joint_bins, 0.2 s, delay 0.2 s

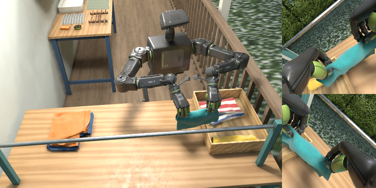R joints 88 35 -76 106 54 -76 62, 555 -70 1037, 15 10 -98, 97 18 16, 2, tips 19 41 123, 21 59 126, 4 57 126, -13 51 122, -27 52 109. L joints 94 37 -82 106 57 -71 63, 556 78 1038, 14 -11 -98, -97 18 -16, 7, tips 16 -37 124, 20 -60 126, 4 -58 125, -13 -53 122, -27 -54 109. Torso joints 392. Base. Camera 1517 -525 2119, -73 15 -66, 23 97 -3

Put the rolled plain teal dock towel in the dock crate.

128 130 128 129 128 129 128 0 128 128 128 128 128 128 128 128 128 128 128 128 128 128 128 128 127 128 128 128 127 129 1 128 128 128 128 128 128 128 128 128 128 128 128 128 128 128 128 128 152 138
